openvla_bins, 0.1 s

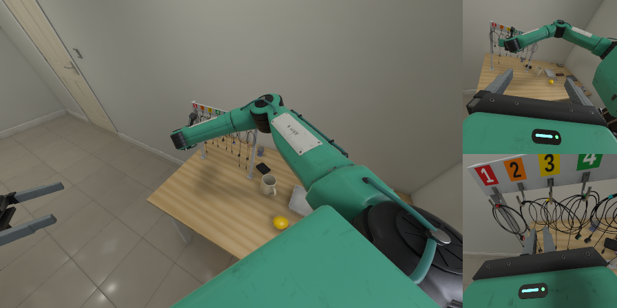R -149 -137 833, 30 -36 88, 95 22 -23, 14. L -402 108 345, 79 -30 53, 61 41 -68, 110. Base. Head -29 44. Camera 783, 0 -72 -69

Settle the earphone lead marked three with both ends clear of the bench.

128 128 128 128 128 128 32 128 128 128 128 128 128 255 128 128 128 128 128
